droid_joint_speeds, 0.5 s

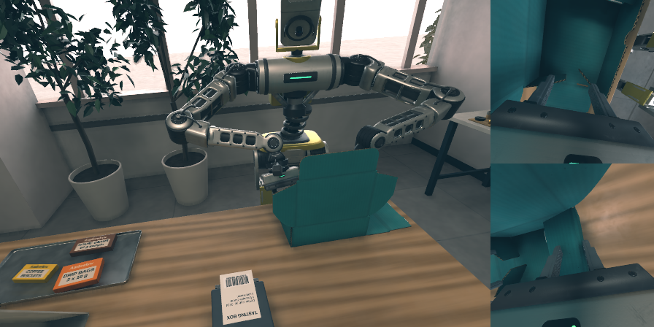R joints 66 42 -96 122 -143 69 85, 403 -92 85, 43 17 -89, 11 -98 -14, 40. L joints 71 43 -94 114 -109 70 -12, 373 109 82, 3 -18 -98, -100 -9 -1, 66. Torso joints 467. Base. Camera 1007 -224 584, -88 1 -48, 4 100 -6

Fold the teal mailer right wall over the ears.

[-0.09, -0.16, -0.10, -0.18, -0.19, 0.12, 0.03, 0.64, 0.00, 0.00, 0.00, 0.00, 0.00, 0.00, 0.00, 0.39, 0.000, 0.000, 0.000, 0.000]
